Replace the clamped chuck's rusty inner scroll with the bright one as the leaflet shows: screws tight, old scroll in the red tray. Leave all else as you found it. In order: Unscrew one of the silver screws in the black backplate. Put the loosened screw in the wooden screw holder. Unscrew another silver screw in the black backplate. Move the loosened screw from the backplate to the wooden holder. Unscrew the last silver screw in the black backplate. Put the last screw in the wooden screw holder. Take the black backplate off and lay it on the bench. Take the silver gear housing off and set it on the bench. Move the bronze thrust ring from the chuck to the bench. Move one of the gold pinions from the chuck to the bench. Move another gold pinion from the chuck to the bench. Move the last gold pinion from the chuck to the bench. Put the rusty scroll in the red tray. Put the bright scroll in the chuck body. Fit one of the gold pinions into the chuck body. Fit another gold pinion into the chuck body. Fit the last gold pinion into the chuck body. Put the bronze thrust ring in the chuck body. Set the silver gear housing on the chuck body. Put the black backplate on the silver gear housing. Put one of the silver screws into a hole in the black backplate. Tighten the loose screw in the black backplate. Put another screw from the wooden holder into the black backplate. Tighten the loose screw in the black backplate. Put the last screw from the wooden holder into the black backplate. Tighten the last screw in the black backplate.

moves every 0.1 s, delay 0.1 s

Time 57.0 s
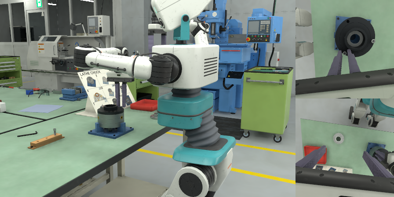C511 R510520657500600500450500413128e572484686 L463579609500600500404500527019e435513540

hold
L500501500
hold
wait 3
L500500500500477500500
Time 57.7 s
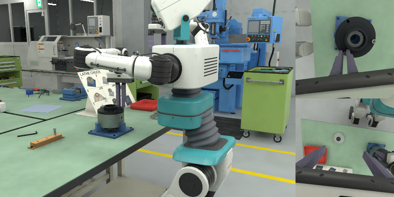C511 R510520657500600500450500413128e572484686 L463580609500600500404500527012e435513540

L500500500500453500500
L500500500500444500500
L499500500500444500500e501492499
L499500500500444500500
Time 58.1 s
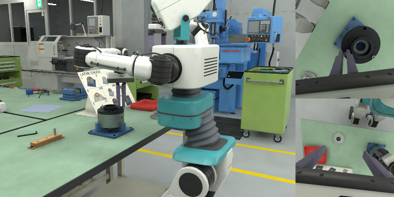C511 R510520657500600500450500413128e572484686 L463580609500600500412500452012e435511539

L499500500500444500500
L499500500500444501500
L499500500500444501500
L499500500500444500500
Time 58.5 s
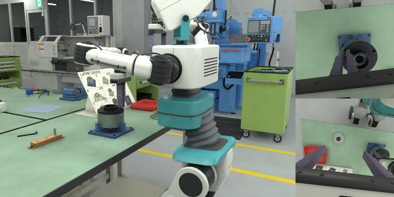C511 R510520657500600500450500413128e572484686 L463580609500600500468500405012e436509540

L499500500500444500500e502490500
L499500499500444501500
L499500499500444501500
L499499499500444500500
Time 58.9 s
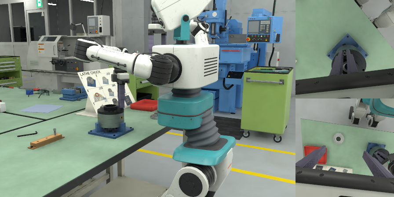C511 R510520657500600500450500413128e572484686 L463579610500600500558500419012e437505540

L499499499500444500500
L499499499500444500500
L499499499500444501500
L499499499499444501500e504488501
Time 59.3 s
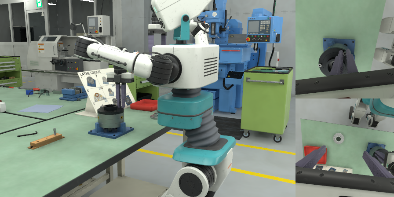C511 R510520657500600500450500413128e572484686 L463579610500600500599500490012e437502539

L500499499499444500500
L500499499500444500500
L500499499500444500500
L500499499500444500500e505487501
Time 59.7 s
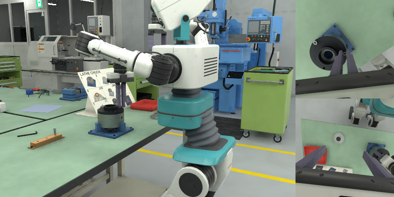C511 R510520657500600500450500413128e572484686 L463579610501600500580499560012e438499540

L500499499499444500500
L500499499499444500500
L500499499499444500500
L500499499500444501500
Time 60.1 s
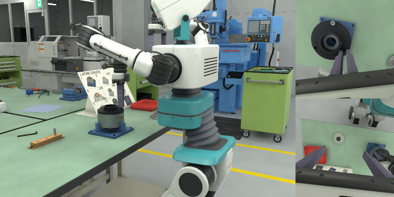C511 R510520657500600500450500413128e572484686 L463579609501600500508500600012e440494540

L500499499500444501500
L500499500499444500500e509484503
L500499500499448500510
L500499500500467500505
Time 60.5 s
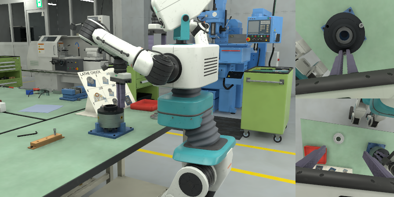C511 R510520657500600500450500413128e572484686 L463579609500600500431500573012e443488540

hold
hold
hold
hold
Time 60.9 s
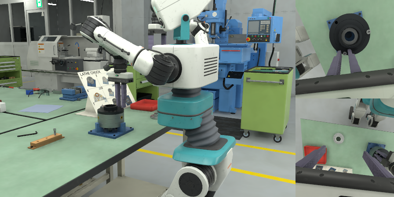C511 R510520657500600500450500413128e572484686 L463579609500600501419500558017e445486541

hold
hold
L500500500500525500500
L500500500500550500500
L500501499500558500500
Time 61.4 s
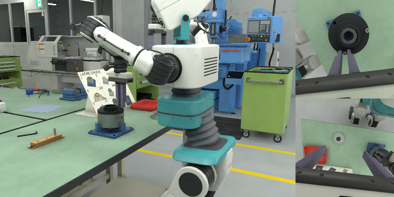C511 R510520657500600500450500413128e572484686 L463579609500600501428500570017e444487541

L500501500500559500500
L500500500500559500500
L500500500500559500500
L500501500500559500500
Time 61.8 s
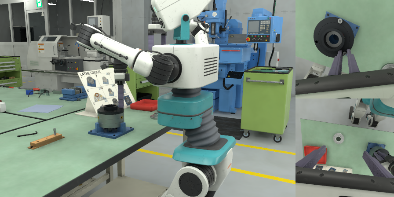C511 R510520657500600500450500413128e572484686 L463579609501600500520500598017e440495540

L500501500500559500500
L500500500500560500500e497508499
L500500500500560500500
L500500500500559500500
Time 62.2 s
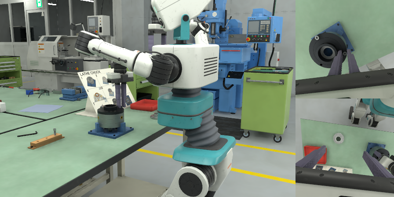C511 R510520657500600500450500413128e572484686 L463579609501600500583500555017e438499540

L500501500500559500500
L500500500500559500500
L500500500500559500500
L499500500500559500500e498506499
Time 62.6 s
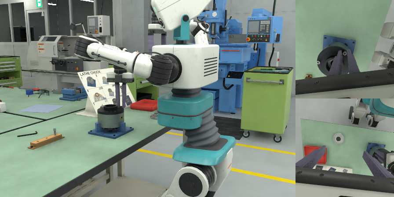C511 R510520657500600500450500413128e572484686 L463579609500600500591500459017e437504540

L500501500500559500500
L500500500500559500500
L500500500500560500500
L500501500500560500500
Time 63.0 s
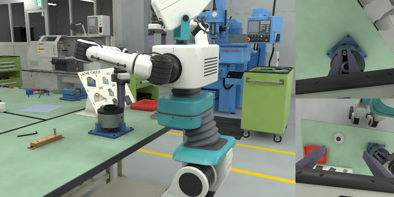C511 R510520657500600500450500413128e572484686 L463579609499600500536500407017e436507539

L500501500499559500500
L500500500499559500500e500502501
L500500501500555500483
L500500500500534500500
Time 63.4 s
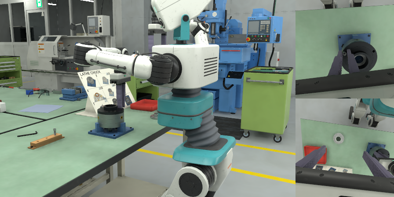C511 R510520657500600500450500413128e572484686 L463580609500600500449500414017e435510539

L500500500500512500500
L500500500500502500500
hold
hold
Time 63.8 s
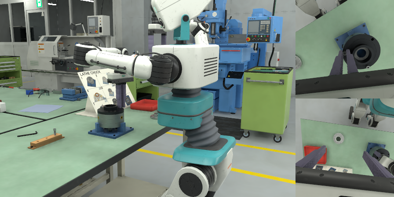C511 R510520657500600500450500413128e572484686 L463580610500600501425500433012e435510539

L500500499500496500500
L500500499500475500500
L500500499500453500500
L500500499500442500500
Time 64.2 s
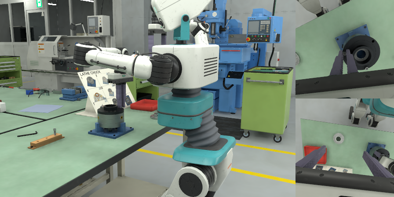C511 R510520657500600500450500413128e572484686 L463580610500600501437500423012e435510539

L500500499500440500500
L500500499500440500500e502492501
L500500499500440500500
L500500499500440500500
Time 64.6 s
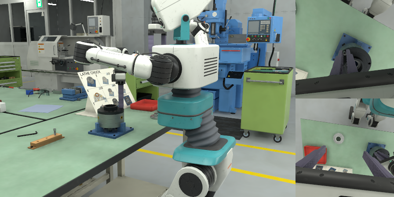C511 R510520657500600500450500413128e572484686 L463580609499600500519500402012e436507539

L500500499500440500500e502490499
L500500500500440500500
L500500500500441500500
L500500500500441500500
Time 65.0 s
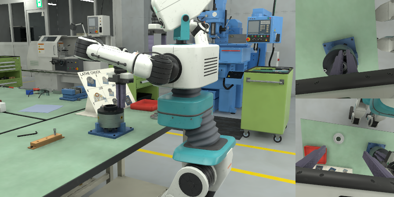C511 R510520657500600500450500413128e572484686 L463580609500600500589500454012e437504540

L500500500500441500500
L500500500500441500500e504488500
L500500500500441500500
L499500500500440500500
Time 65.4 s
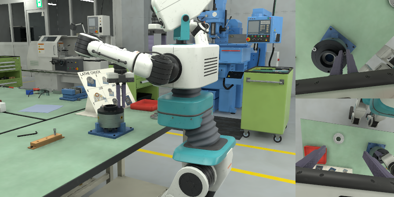C511 R510520657500600500450500413128e572484686 L463579609500600500591500540012e438500540

L499500500500440500500
L499500500500441500500
L499500500500441501500e506485500
L499500500499441501500
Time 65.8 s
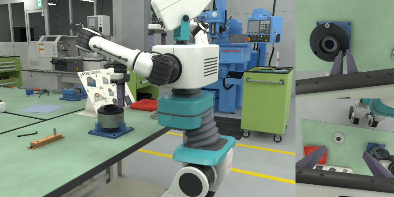C511 R510520657500600500450500413128e572484686 L463579609501600500525500597012e440495540

L499500499499441500500
L499500499500440500500
L499500499500444501510
L499500499499466501505
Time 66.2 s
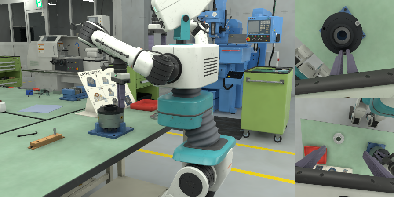C511 R510520657500600500450500413128e572484686 L463579610501600501440500580012e443489540

L499500499499488500500
hold
hold
hold
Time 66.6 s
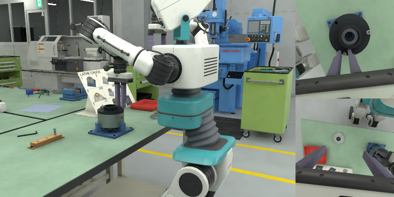C511 R510520657500600500450500413128e572484686 L463579609501600500418500558017e444487541

hold
hold
L500500500500525500500
L500500500500550500500
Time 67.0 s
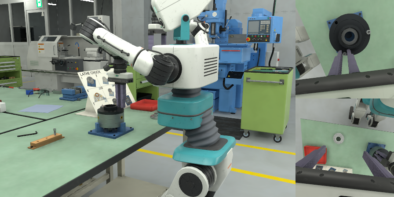C511 R510520657500600500450500413128e572484686 L463579609501600500421500562017e444487541

L500500500500559500500e494511498
L500500500500559500500
L500500500500559500500
L500500500500560500500
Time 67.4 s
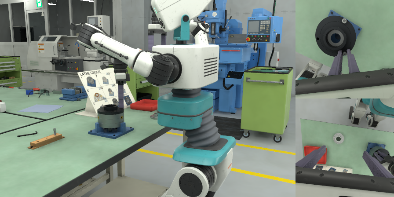C511 R510520657500600500450500413128e572484686 L463579609500600500497500600017e441492540

L500500500500560500500
L500500500500559500500
L500501500500559500500
L500501500500559499500e497508500
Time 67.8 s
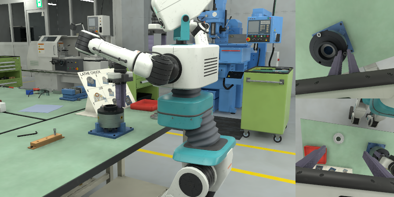C511 R510520657500600500450500413128e572484686 L463579609500600499577500564017e439498540

L500500500500559499500
L500500500500559500500
L500500500500559500500
L500500500500560500500
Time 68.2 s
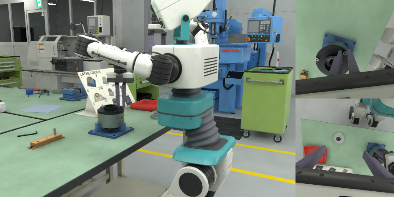C511 R510520657500600500450500413128e572484686 L463579609500600499595500470017e437503540

L500500500500560500500
L500501500500559500500
L500500500500559500500e499505500
L500500500500559500500
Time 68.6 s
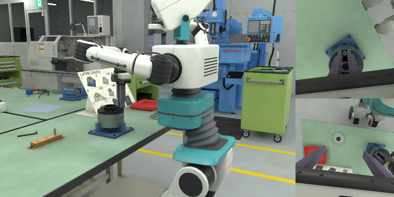C511 R510520657500600500450500413128e572484686 L463580609499600500546500411017e436507540

L500500500500559500500
L500501500499559500500
L500500500499559500500
L500500501500555500483
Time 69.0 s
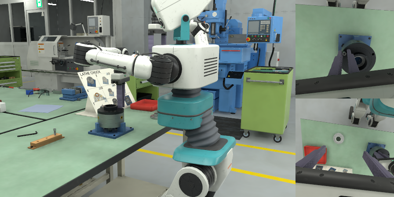C511 R510520657500600500450500413128e572484686 L463580609499600500459500409017e435510539

L500500500500535500500
hold
L500500500500502500500
hold
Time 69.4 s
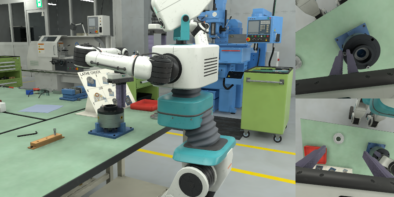C511 R510520657500600500450500413128e572484686 L463580609500600500425500433012e435512539

hold
L499500500500495500500e501496501
L499500500500475500500e501493500
L499500500500453500500
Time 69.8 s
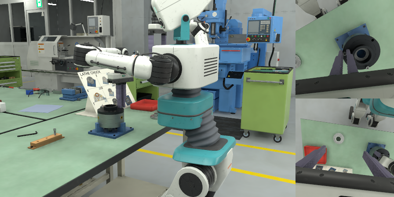C511 R510520657500600500450500413128e572484686 L463580609500600500430500428012e435511539

L499500500500442500500
L499500500500440500500
L499500499500440500500
L499500499500440500500e502491500
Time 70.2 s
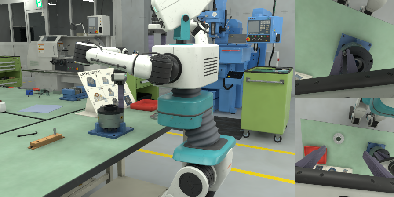C511 R510520657500600500450500413128e572484686 L463580609500600500507500400012e436509539

L499500499500440500500
L499500499500439500500
L499500499499439500500
L499500499499440500500
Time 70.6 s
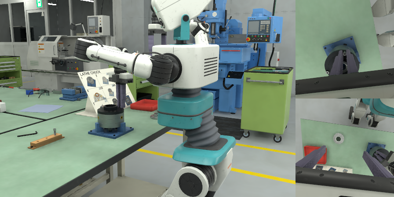C511 R510520657500600500450500413128e572484686 L463579610500600500583500444012e436505539

L499500499500440501500e504488501
L499500499500440501500
L500500499500440500500
L500500499499440500500
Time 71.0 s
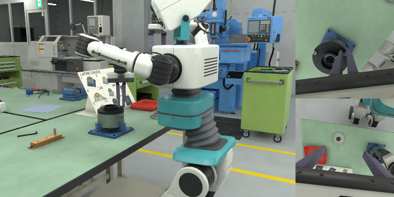C511 R510520657500600500450500413128e572484686 L463579610500600500596500529012e438501540

L500500499499440500500
L500500499500440500500e505486501
L500500499500441500500
L500500499499441500500
